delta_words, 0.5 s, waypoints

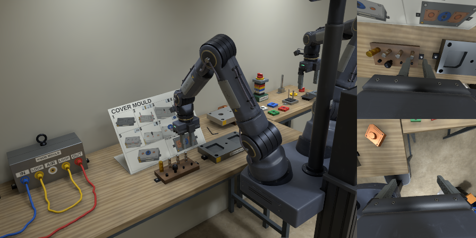R 617 493 1422, 0 100 0, 84 0 54, 110. L -6 633 1130, 0 100 0, 84 0 54, 32. Base. Camera 732, -3 41 91, 100 7 0

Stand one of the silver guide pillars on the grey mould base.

L left 12 down 40 near 8 tipaway 0 B500500500
